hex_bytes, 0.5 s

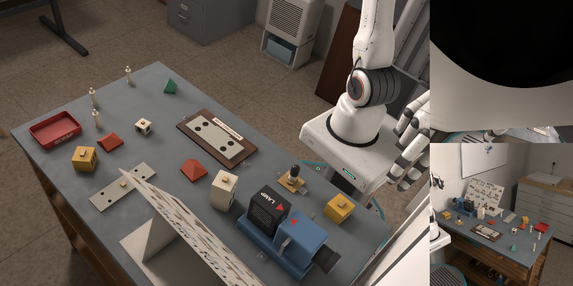R 483 581 498, 0 100 0, -80 0 -60, 136, tips 21 -16 175, 33 148 177, 9 149 178, -15 57 99, -31 55 91. Camera 849, 4 73 68, 100 -6 0

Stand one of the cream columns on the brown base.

70E9348607F67FA89F21880389A8118087578117FF7508008078157BA7FE80D7EE
